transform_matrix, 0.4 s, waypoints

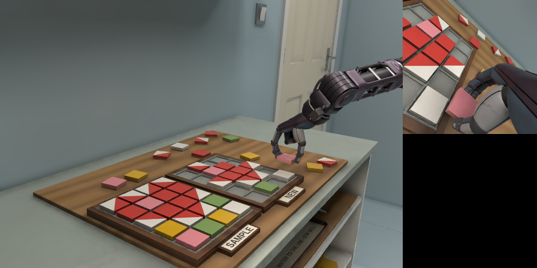R 503 -155 64, 0 0 -100, 100 -1 0, 36, tips 12 13 104, 20 62 105, 6 61 105, -8 34 49, -18 35 44. Base. Camera 101 652 360, 62 -74 -27, -76 -65 4
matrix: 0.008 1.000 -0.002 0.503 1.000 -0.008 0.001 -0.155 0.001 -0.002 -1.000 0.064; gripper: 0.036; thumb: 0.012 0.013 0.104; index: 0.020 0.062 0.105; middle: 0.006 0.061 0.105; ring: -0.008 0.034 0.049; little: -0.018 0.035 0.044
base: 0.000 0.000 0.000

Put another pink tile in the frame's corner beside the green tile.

matrix: -0.046 0.999 -0.002 0.490 0.999 0.046 -0.001 -0.054 -0.001 -0.002 -1.000 0.064; gripper: 0.021; thumb: 0.013 0.026 0.103; index: 0.019 0.056 0.104; middle: 0.005 0.055 0.103; ring: -0.009 0.035 0.047; little: -0.018 0.034 0.044
